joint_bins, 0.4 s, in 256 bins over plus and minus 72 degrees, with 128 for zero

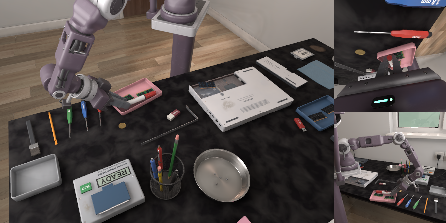R joints 10 82 -21 73 33 75 172, 374 -100 764, -55 42 -72, -60 -80 0, 16. Camera 830 183 1298, -65 -18 -74, -32 95 5

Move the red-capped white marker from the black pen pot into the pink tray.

128 127 128 129 128 128 128 71
